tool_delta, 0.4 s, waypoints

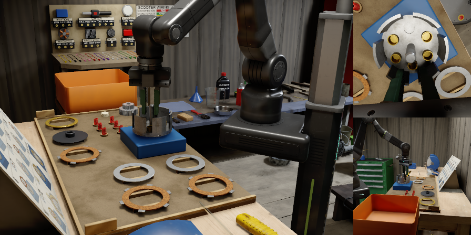R -68 342 1073, 0 100 0, 100 0 -9, 24. Base. Camera 1357, 1 32 95, 100 -2 0

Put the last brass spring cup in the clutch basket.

R563484478500500500504 B500500500
